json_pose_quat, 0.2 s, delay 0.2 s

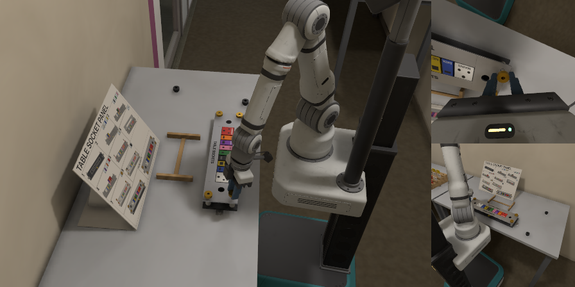R 291 257 78, 12 7 -99, -53 85 0, 27. Base. Camera 179 1176 1145, 14 -72 -68, -98 -20 1
{"arm": {"position": [0.291, 0.257, 0.078], "rotation": [0.069, -0.273, 0.959, 0.019], "gripper": 0.027}, "base": [0.000, 0.000, 0.000]}

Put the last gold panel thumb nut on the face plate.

{"arm": {"position": [0.291, 0.255, 0.072], "gripper": 0.000}}
